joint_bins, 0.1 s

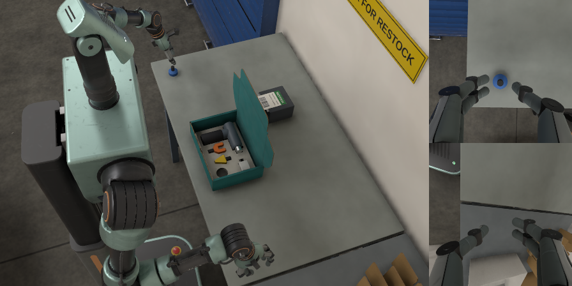R joints -20 8 125 5 -86 -15, 379 -266 156, 32 -2 -95, 89 34 30, 40, tips 0 -29 145, 12 28 147, -12 28 147. L joints -27 67 54 105 -42 42, 283 731 99, 30 2 -95, 7 -100 0, 38, tips 0 28 145, 12 -27 146, -12 -27 146. Torso joints 884. Base. Camera 146 -692 1475, 13 56 -82, 97 -22 0

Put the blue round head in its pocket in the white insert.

128 128 128 128 128 128 80 128 128 128 128 128 128 128 128 128 129 127 126 129 127 127 78 128 128 128 128 128 128 128 128 128 128 128 128 128
